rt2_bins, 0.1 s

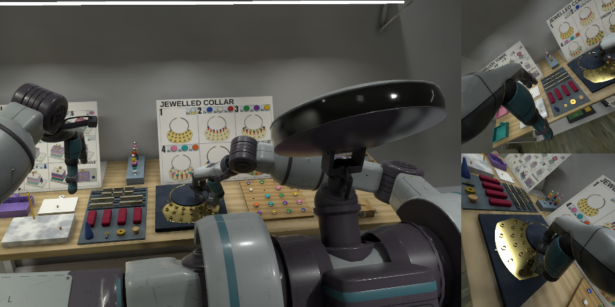R 738 150 28, 5 4 -100, 78 62 7, 0, tips 24 44 134, 27 70 136, 9 56 79. L 603 495 251, 0 0 -100, -100 0 0, 119, tips 21 14 152, 30 -130 154, 6 -130 154. Base. Camera -352 283 795, 87 -17 -47, -18 -98 2

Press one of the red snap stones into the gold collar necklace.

0 128 128 126 128 128 128 254 128 128 128 128 128 128 128 128 128 128 128 128 128 128 128 0 128 128 128 128 128 128 128 128 128 128 128 128
